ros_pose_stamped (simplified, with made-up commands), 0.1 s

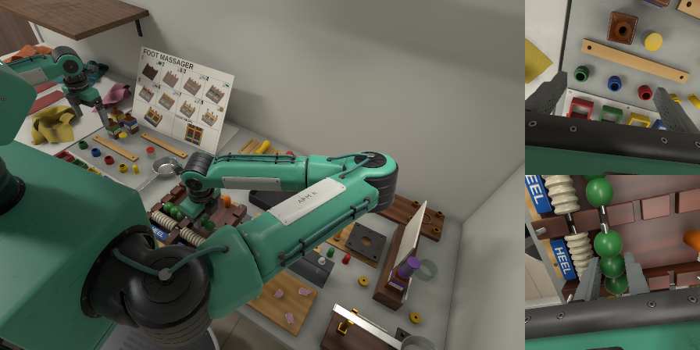R 359 -90 72, 0 7 -100, 99 -15 -1, 30. L 534 457 127, 0 0 -100, 0 -100 0, 110. Base. Camera -32 -397 780, 65 23 -73, 39 -92 6
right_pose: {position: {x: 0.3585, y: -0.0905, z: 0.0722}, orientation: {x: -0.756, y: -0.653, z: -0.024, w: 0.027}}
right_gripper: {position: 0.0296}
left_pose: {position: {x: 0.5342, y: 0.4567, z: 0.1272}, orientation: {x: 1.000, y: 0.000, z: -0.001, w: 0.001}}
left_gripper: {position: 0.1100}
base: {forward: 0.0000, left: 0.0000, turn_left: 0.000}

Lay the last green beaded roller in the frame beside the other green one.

right_pose: {position: {x: 0.3568, y: -0.0914, z: 0.0661}, orientation: {x: -0.756, y: -0.653, z: -0.022, w: 0.021}}
right_gripper: {position: 0.0007}
left_pose: {position: {x: 0.5343, y: 0.4565, z: 0.1272}, orientation: {x: 1.000, y: 0.000, z: -0.001, w: 0.001}}
base: {forward: 0.0001, left: 0.0001, turn_left: 0.000}
